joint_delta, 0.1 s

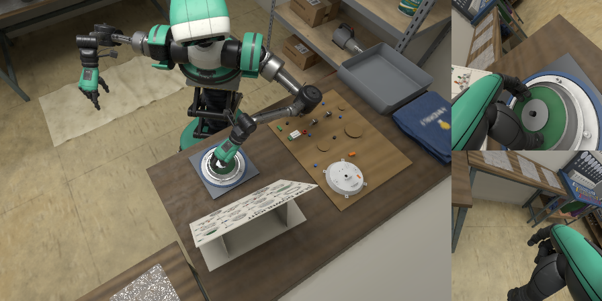R joints 122 105 -69 130 -85 87 -155, 398 -382 1013, 0 0 -100, 100 1 0, 55, tips 15 -1 125, 15 94 125, 6 43 74, -10 40 66, -22 39 60. L joints 76 60 -54 118 76 -68 9, 526 144 860, 0 -2 -100, -73 69 -1, 61, tips 15 -8 124, 24 -84 126, 7 -84 126, -10 -41 59, -21 -40 54. Torso joints 135. Base. Camera 1045 279 1870, -49 -11 -87, -17 98 -3

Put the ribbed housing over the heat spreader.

R500500500500500500500499t500500500i500500501m500500500r500500500l500500500 L515496509497513480501498t500498500i499501500m499500500r500501505l500501504 B500500500
